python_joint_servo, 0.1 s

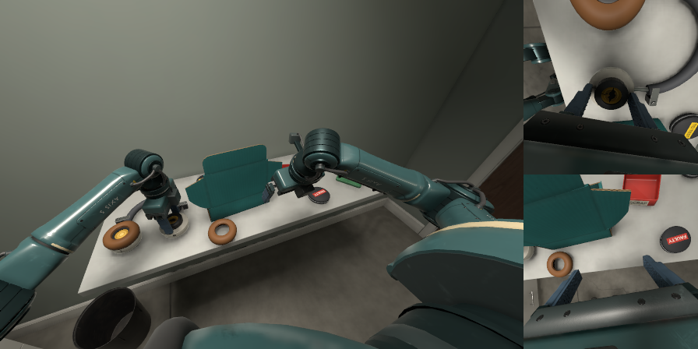R joints 46 58 -40 133 -124 97 55, 426 -239 149, 47 2 -88, 4 -100 0, 110. L joints 63 14 -60 72 -123 101 121, 542 80 49, 1 0 -100, 96 -29 1, 64. Torso joints 357. Base. Head -23 38. Camera 109 -34 498, 73 -31 -61, -39 -92 0
right.servo_j([0.807, 1.009, -0.700, 2.327, -2.162, 1.698, 0.957])
right.gripper.move(0.110)
left.servo_j([1.107, 0.244, -1.041, 1.257, -2.144, 1.767, 2.104])
left.gripper.move(0.064)
torso.move(0.357)
base.move(0.000, 0.000, 0.000)
head.move(-0.402, 0.660)

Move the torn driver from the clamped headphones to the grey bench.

left.servo_j([1.142, 0.263, -1.106, 1.259, -2.088, 1.732, 1.682])
